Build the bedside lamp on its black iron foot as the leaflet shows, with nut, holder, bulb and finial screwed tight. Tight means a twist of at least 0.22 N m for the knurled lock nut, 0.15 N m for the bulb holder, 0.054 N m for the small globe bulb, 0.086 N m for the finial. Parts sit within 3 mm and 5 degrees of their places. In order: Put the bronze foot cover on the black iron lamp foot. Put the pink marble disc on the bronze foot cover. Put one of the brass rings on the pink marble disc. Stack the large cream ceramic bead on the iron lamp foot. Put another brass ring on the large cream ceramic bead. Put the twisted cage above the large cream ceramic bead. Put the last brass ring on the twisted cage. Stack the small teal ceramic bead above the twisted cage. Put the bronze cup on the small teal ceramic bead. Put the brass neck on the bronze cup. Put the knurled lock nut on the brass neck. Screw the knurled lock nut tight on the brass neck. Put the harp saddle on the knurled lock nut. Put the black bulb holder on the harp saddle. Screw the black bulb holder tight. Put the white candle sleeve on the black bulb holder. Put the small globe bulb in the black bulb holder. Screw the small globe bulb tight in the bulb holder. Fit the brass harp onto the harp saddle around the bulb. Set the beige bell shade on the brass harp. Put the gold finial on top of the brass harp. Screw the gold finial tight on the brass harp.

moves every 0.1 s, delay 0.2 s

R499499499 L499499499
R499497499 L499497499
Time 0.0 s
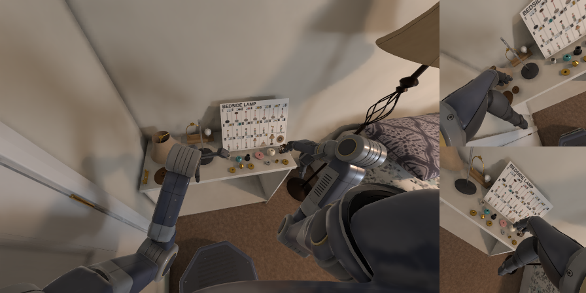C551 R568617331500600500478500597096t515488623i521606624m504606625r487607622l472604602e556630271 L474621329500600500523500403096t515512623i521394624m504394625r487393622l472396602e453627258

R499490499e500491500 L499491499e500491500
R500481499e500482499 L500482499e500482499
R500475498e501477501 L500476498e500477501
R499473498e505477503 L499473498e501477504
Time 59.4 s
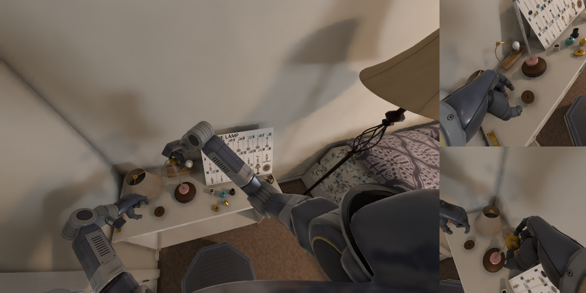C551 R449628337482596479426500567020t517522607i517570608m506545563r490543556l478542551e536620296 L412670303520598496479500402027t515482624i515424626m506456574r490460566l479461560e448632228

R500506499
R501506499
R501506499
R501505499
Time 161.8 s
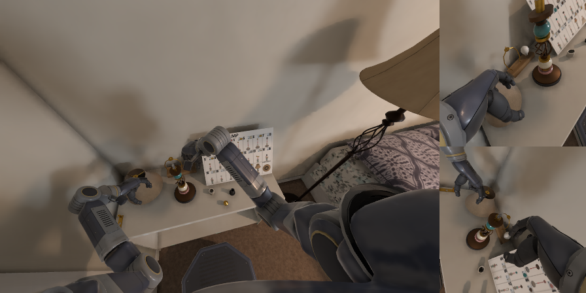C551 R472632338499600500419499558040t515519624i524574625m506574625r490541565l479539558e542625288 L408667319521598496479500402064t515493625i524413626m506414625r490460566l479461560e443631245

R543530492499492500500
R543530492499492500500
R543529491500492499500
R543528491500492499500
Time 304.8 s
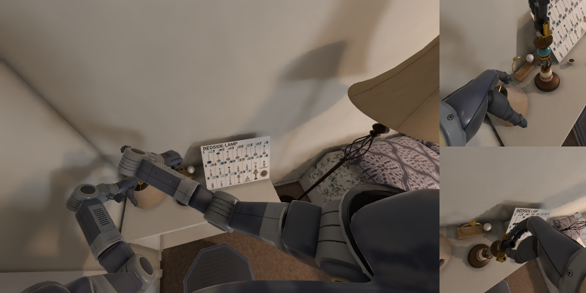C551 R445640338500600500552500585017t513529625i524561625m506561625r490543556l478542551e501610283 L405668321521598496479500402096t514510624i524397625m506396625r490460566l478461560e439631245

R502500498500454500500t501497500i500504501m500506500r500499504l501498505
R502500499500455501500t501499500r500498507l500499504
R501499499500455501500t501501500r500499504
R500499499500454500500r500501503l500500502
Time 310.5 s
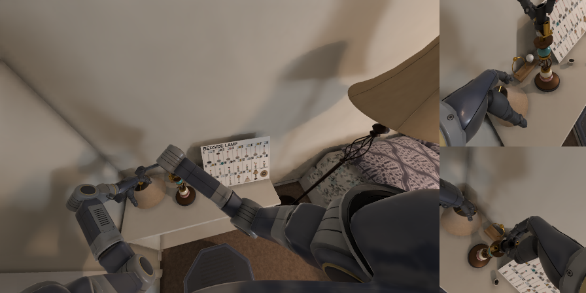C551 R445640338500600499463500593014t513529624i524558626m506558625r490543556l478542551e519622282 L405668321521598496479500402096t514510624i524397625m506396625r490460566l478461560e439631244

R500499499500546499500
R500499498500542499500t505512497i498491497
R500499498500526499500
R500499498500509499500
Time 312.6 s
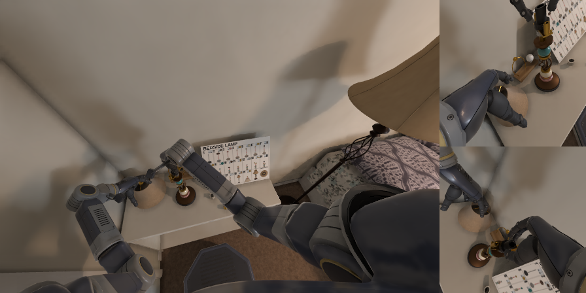C551 R445640338501600500429500571029t515525624i524569626m506569625r490541562l478539558e523623283 L405668321521598496479500402096t514510624i524397625m506396625r490460566l478461560e439631245

R502500499499454501500r500500502
R502500499499454501500
R501499499499454500500r500499501
R501499499500454500500
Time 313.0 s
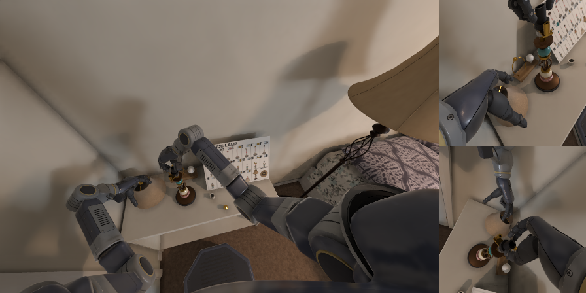C551 R445641338500600500400500501029t515525624i523569626m506569625r490541565l479539560e524619292 L405668321521598496479500402096t514510624i524397625m506396625r490460566l478461560e439631244

R502499499500454500500
R502499499499455500500
R502498499499459500500
R502498498500474500500
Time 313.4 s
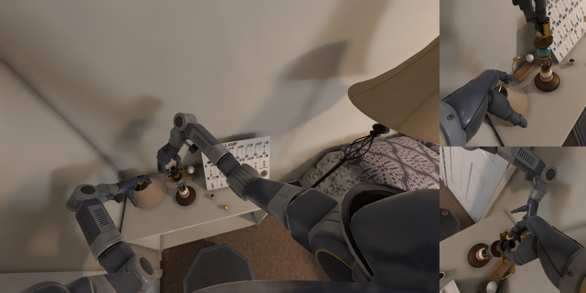C551 R445641338500600500423500436029t515525624i523569626m506569625r490540566l479539560e518607304 L405668321521598496479500402096t514510624i524397625m506396625r490460566l478461560e439631244

R502498498500490501500
hold
hold
R502500500
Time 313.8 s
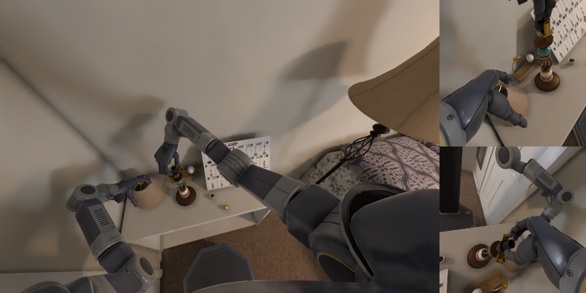C551 R445640337500600499448499415029t515525624i523569626m506569625r490540566l479539560e511595310 L405668321521598496479500402096t514510624i524397625m506396625r490460566l478461560e439631244

hold
Rt500505500i500494500m500495500
hold
Ri500493500m500495500
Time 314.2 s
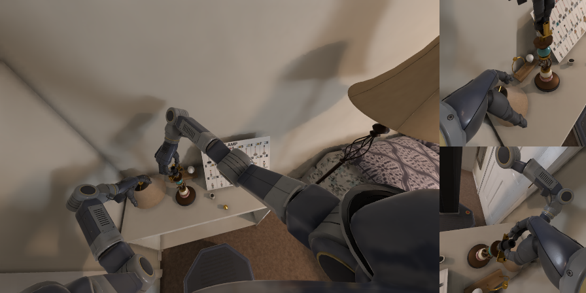C551 R445640338500600499447499415029t515525624i523569626m506569625r490540566l479539560e510594310 L405668321521598496479500402096t514510624i524397625m506396625r490460566l478461560e439631244

Rt500504500i500493500m500495500
Rt500499500i500493500m500495500
Ri500498499m500495500
Rm500494500
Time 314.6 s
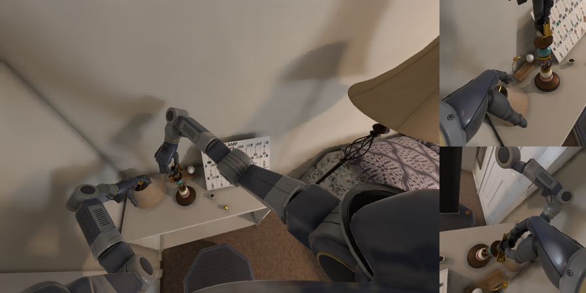C551 R445640338500600499447499415018t515529625i524561626m506562626r490540566l479539560e510594310 L405668321521598496479500402096t514510624i524397625m506396625r490460566l478461560e439631244

Rt500502500i500496499m500499500
Rt501507499i500493499m500499499l500500499
Rt501511498i499492499m500497498r500500497l501500497
hold
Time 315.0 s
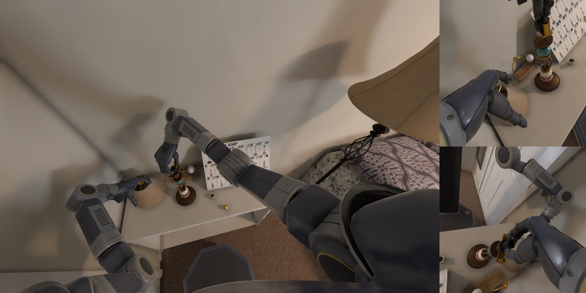C551 R445640338500600499447499415017t515527625i524560626m506559626r490540566l479539560e510594310 L405668321521598496479500402096t514510624i524397625m506396625r490460566l478461560e439631244

Ri498492498m500495498r500500497
Rr500500497l501500497
hold
Rt501511497i498491497r500500497
Rt502512497m499495498r500500497l500500498
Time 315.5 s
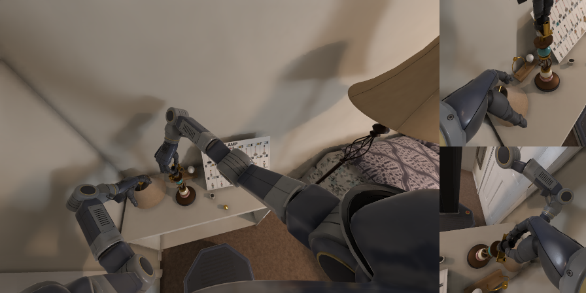C551 R445640338500600499447499415015t515529625i524559627m507559626r490540562l479539556e510594310 L405668321521598496479500402096t514510624i524397625m506396625r490460566l478461560e439631244

Rt502513496m499494497
Rr499501498l500501498
R501500499501508500500r499501498
R501500499501526499500t502511497m500495498
R501500499500539500500t502509498m500496499r500501499l500501499
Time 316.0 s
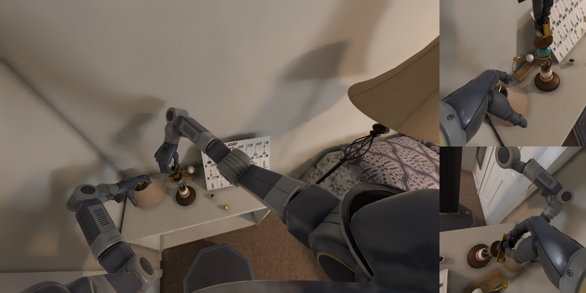C551 R445640338500600500446500416014t515530624i524559627m506558625r490540558l479540553e510594310 L405668321521598496479500402096t514510624i524397625m506396625r490460566l478461560e439631244

R501500499500544501500t502511497m500496498
R501500499500546500500t502512497m500495498r500502499l500501499
R501500499500546500500t502513497l500501499
R501500499500546500500
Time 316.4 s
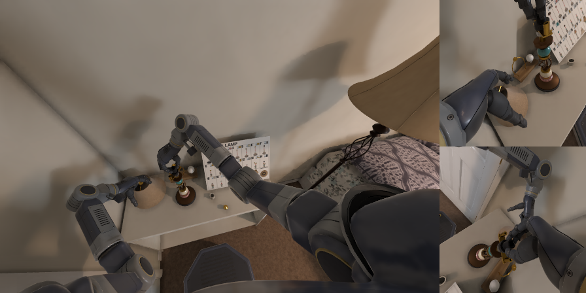C551 R445640338500600500413500451014t514529624i524558626m506558625r490541557l479541552e519609303 L405668321521598496479500402096t514510624i524397625m506396625r490460566l478461560e439631244

R501500499500546500500r500501499
R501500499501545500500
R501500499501545500500
R501500498500546500500
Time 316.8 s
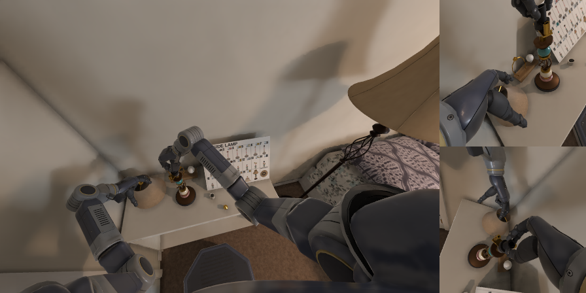C551 R445640338500600499404500528014t514529625i524558626m507558625r490543556l478542551e525620291 L405668321521598496479500402096t514510624i524397625m506396625r490460566l478461560e439631244

R501500498500546499500
R501500498500545499500
R501500498500545499500t504513497
R501500498500546499500
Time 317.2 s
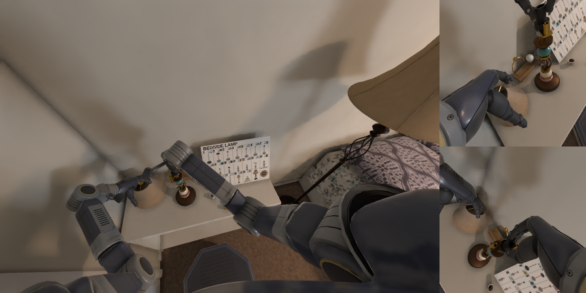C551 R445640338500600499444500583014t514529625i524558626m507559625r490543556l478542551e523623283 L405668321521598496479500402096t514510624i524397625m506396625r490460566l478461560e439631244

R501500498500546499500
R500500498500546499500
R500500498500546499500
R500499498500538499500
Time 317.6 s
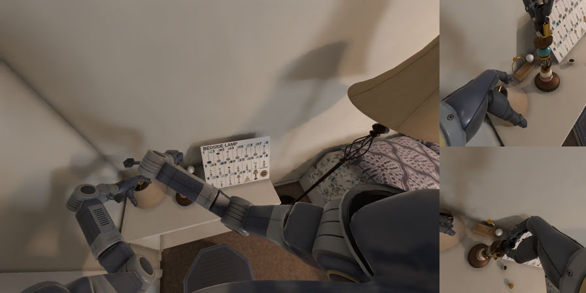C551 R445640339499600500501500600014t514529625i524558626m507559625r490543556l478542551e513619283 L405668321521598496479500402096t514510624i524397625m506396625r490460566l478461560e439631245

R500499498500520499500
R500499498500506500500
hold
Rt505513496
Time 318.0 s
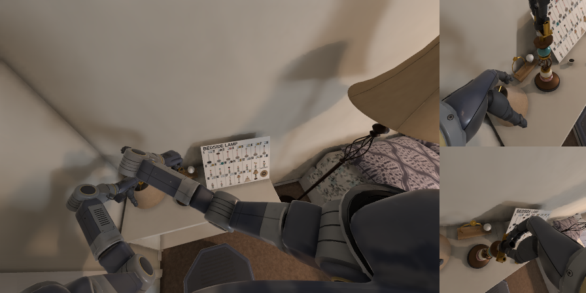C551 R446640338500600501552500585014t514529625i524558626m507559626r490543556l478542551e501610283 L405668321521598496479500402096t514510624i524397625m506396625r490460566l478461560e439631245

Rt503508498i499495498m500497498
R500500499t500501500i500499500m500499500
Rt500499500i500501500m500501500
Rt500497500i500503500m500503500
R500500499499493500500t500497500i499504500m500504500
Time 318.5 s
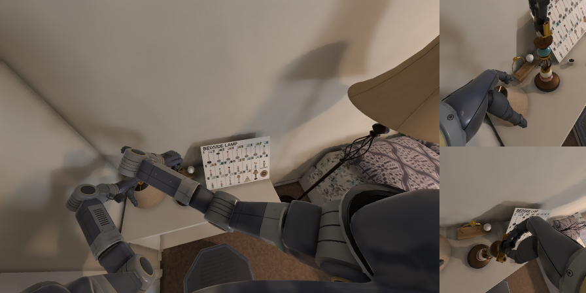C551 R445640338500600501552500585016t513528625i524559627m507559626r490543556l478542551e501610283 L405668321521598496479500402096t514510624i524397625m506396625r490460566l478461560e439631245

R500500499499475500500t501494500i500508500m500507500r500499501l500499501
R501500499500460500500t501496499i500509499m500509499r500499502
R502499498500455500500t501499500i500506499m500506500r500498506l500499504
R502499498500454500500t501502500m500502500r500499505l500499504
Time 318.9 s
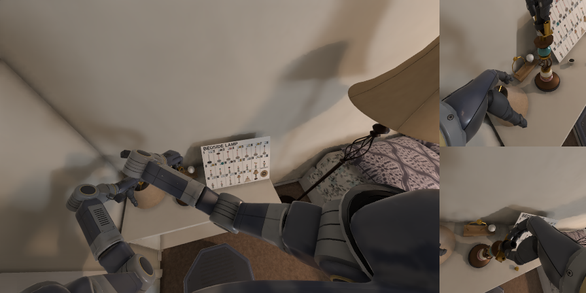C551 R445641338500600500529500596026t514524625i524565626m507565626r490542556l478541551e505613283 L406668321521598496479500402096t514510624i524397625m506396625r490460566l478461560e439631245

R502500499500454500500l501499506
R501500499500455500500r500500502l501499504
R500499499500455500500r500500502l501499504
R501499499500454501500l500500502
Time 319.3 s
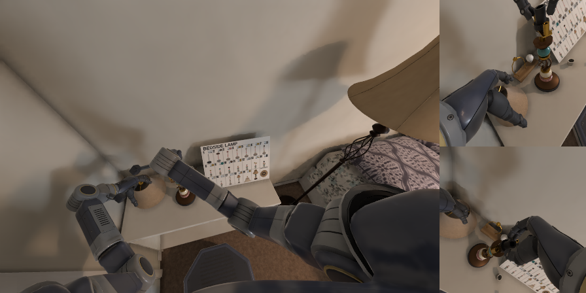C551 R445641338501600500461500592030t515524625i524569626m507569625r490541562l478540556e518622282 L405668321521598496479500402096t514510624i524397625m506396625r490460566l478461560e439631245

R502500499499454501500r500500502
R502500499499455500500r500500502l500500501
R501500500500455500500
R501500500500454501500r500500502
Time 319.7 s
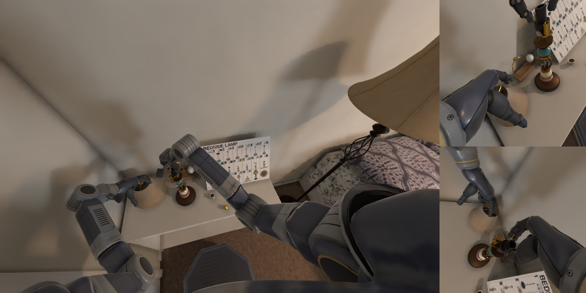C551 R445641338500600500411500545029t515525625i524569626m507569625r490541564l478539559e525623286 L405668321521598496479500402096t514510624i524397625m506396625r490460566l478461560e439631245

R501499499499454500500
R501499498499454500500
R502499499499454500500
R502499499499454500500
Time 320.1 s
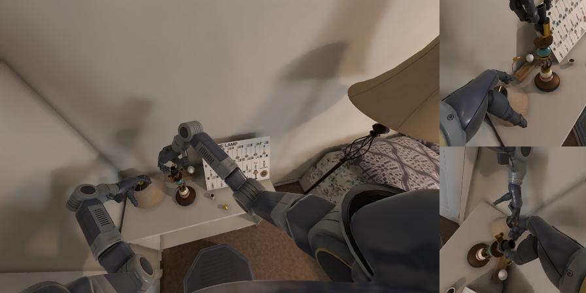C551 R445641338500600501402500478029t515525625i524569626m507569625r490541566l479539560e523616296 L405668321521598496479500402096t514510624i524397625m506396625r490460566l478461560e439631244

R501499498500455500500
R502498498500462500500
R502498499500479500500
hold
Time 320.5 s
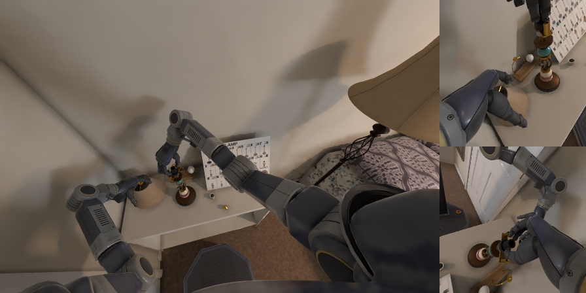C551 R445641338500600500438500421029t515525625i524569626m507569625r490541566l479539560e514600308 L405668321521598496479500402096t514510624i524397625m506396625r490460566l478461560e439631244

hold
hold
hold
hold
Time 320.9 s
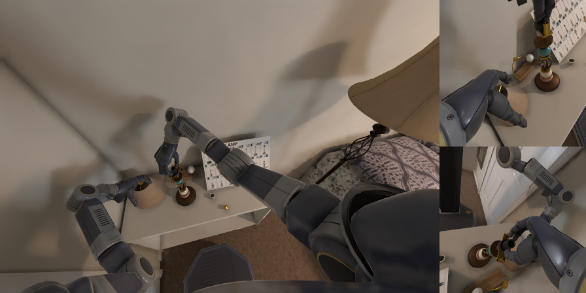C551 R445640338500600500448500415029t515525625i524569626m507569625r490541566l479539560e510594310 L405668321521598496479500402096t514510624i524397625m506396625r490460566l478461560e439631244

hold
R502500498
hold
hold
hold
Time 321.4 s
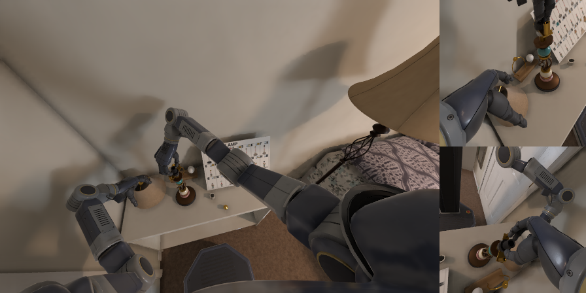C551 R445641338500600500447500415029t515525625i524569626m507569625r490541566l479539560e510594310 L405668321521598496479500402096t514510624i524397625m506396625r490460566l478461560e439631244

R501499499t500505500i500494500m500495500
hold
Rt500505500i500494500m500494500
Rt500505500i500494500m500494500
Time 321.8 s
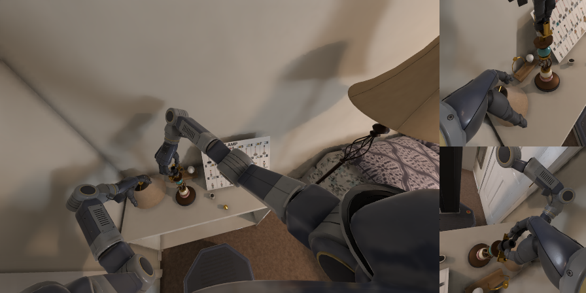C551 R445641338500600500447500415028t515526625i524568626m507568626r490541566l479539560e510594310 L405668321521598496479500402096t514510624i524397625m506396625r490460566l478461560e439631244

Rt500500499i500494500m500494500
Rt500499500i500494500m500494500
Rt500504499i500498499m500499499
Rt501510498i499497498m499498498r500500499l500500499
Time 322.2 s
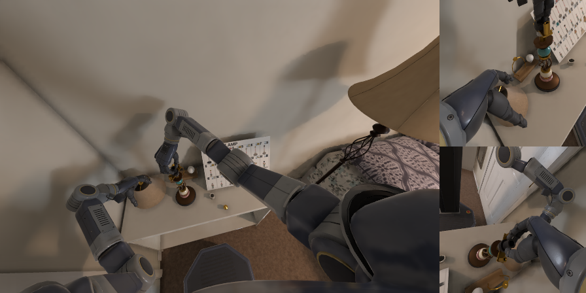C551 R445641338500600500447500415017t515529625i524561626m507561626r490541566l479539560e510594310 L405668321521598496479500402096t514510624i524397625m506396625r490460566l478461560e439631244

Rt501515496i499496498m499497497r500500497l501500497
Rt501515496i499495498m499495498
Ri499494498m500495498r500500497
Rt501512497r500500497l501500497
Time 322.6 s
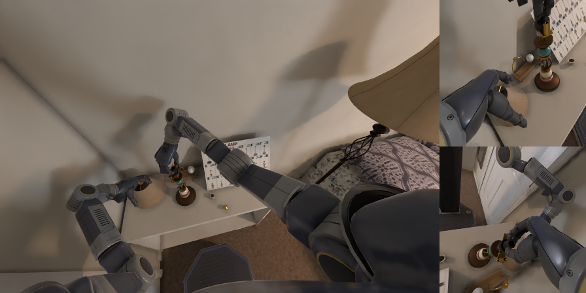C551 R445641338501600500447500415015t515530624i524560626m506560625r490541564l479539558e510594310 L405668321521598496479500402096t514510624i524397625m506396625r490460566l478461560e439631244

hold
Rr499500497
Rr499500497l500500498
hold
Rr500501497l500500498
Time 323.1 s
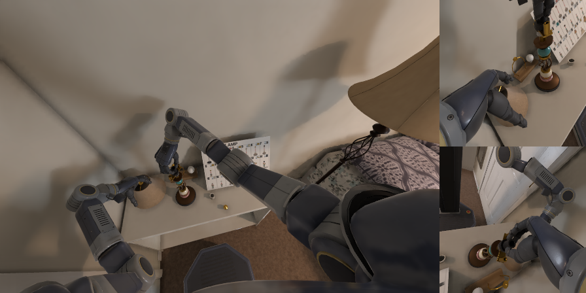C551 R445641338500600500447500415015t515530624i524560625m506560625r490540561l480539555e510594310 L405668321521598496479500402096t514510624i524397625m506396625r490460566l478461560e439631244

hold
R501499499500505500500
R501499499500521500500r500501499l500501499
R501499499500535501500
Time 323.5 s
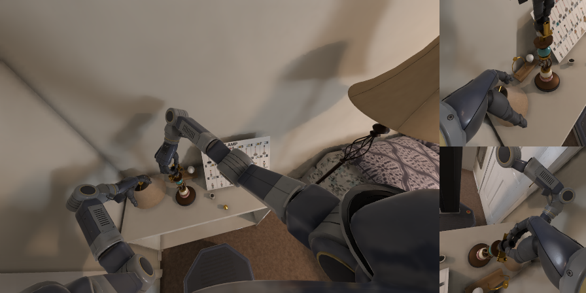C551 R445641338501600500447500415015t515530624i524560625m506560625r490541557l479539552e510594310 L405668321521598496479500402096t514510624i524397625m506396625r490460566l478461560e439631244

R502499499500542501500
R501499499500545500500i498494498r500501499l500501499
R500499499500546500500
R500499499500545500500
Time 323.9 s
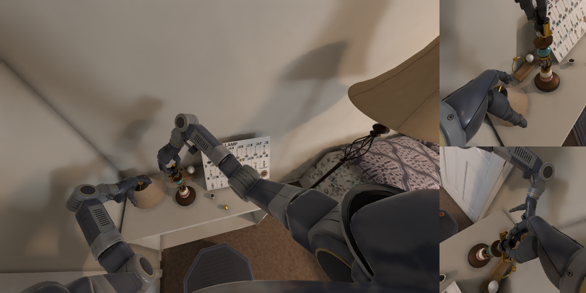C551 R445641338500600500411500455014t514531624i524560625m506560625r490542557l479540552e519608304 L405668321521598496479500402096t514510624i524397625m506396625r490460566l478461560e439631244

R501499499500545500500
R500499499501546500500
R500499499501546500500
R500499499500545500500t504512497r499501500l500501500
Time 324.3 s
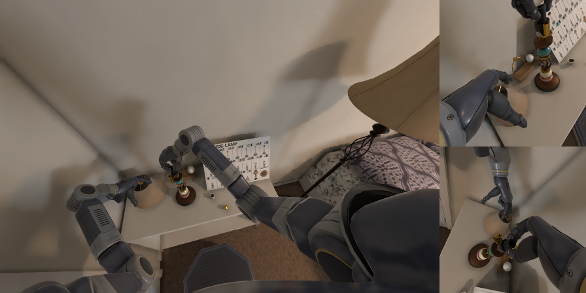C551 R445641338500600499401500514014t513531624i524560625m506560625r490542556l478541551e525620292 L405668321521598496479500402096t514510624i524397625m506396625r490460566l478461560e439631244

R500499499500545499500
R501499499500546499500
R501499499501546499500
R500499500501546499500
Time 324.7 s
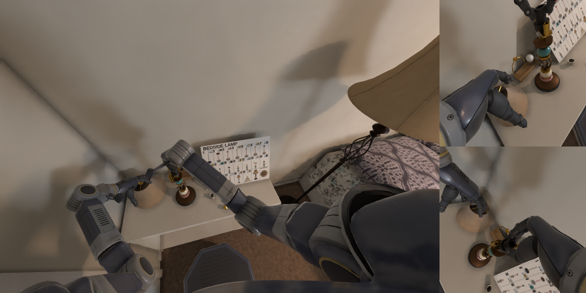C551 R445641338500600499439500579014t514531624i524560625m506560625r490543556l478542551e524623284 L405668321521598496479500402096t514510624i524397625m506396625r490460566l478461560e439631245

R501499500500546499500
R501499499500546499500
R501499500500546499500
R501499500500543499500
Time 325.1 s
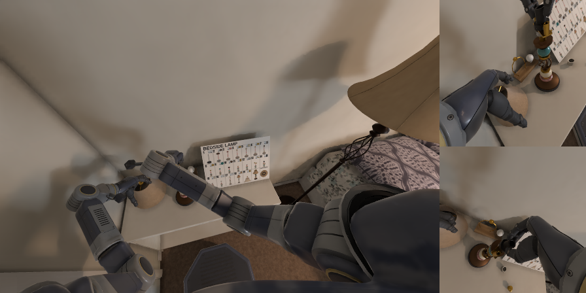C551 R445641338499600499504501600014t514530624i524560625m506560625r490543556l478542551e514620283 L405668321521598496479500402096t514510624i524397625m506396625r490460566l478461560e439631245

R501499499501527499500
hold
hold
hold
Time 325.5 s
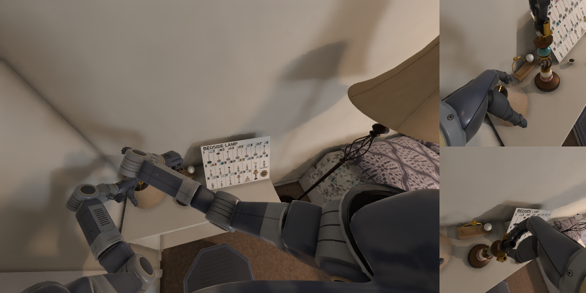C551 R446641338500600501552500586014t514530624i523560625m506560625r490543556l478542551e502611284 L405668321521598496479500402096t514510624i524397625m506396625r490460566l478461560e439631245

Rt502507498i500497499m500498499
Rt499500500i500499500m500500501
Rt500498500i500502500m500502500
R501499499499497500500t500497500i500503500m500503500
R501499499499481500500t501497500i500504500m500504500
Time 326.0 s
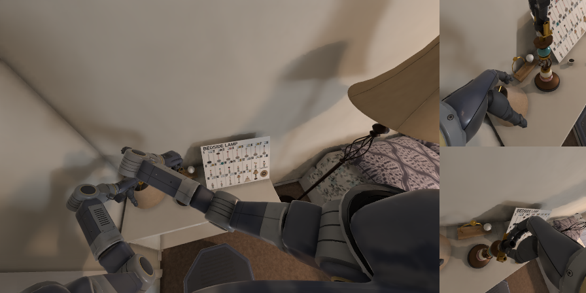C551 R446641338500600501552500586016t513529625i524560625m506561626r490543556l478542551e501611284 L405668321521598496479500402096t514510624i524397625m506396625r490460566l478461560e439631245

R501500499500463500500t501495500i500507500m500507500r500499502l500499501
R502500499500456500500t501497500r500498505l501498505
R502499499500455500500t501499500r500499504l500499503
R501499499500454500500r501497504l501498505
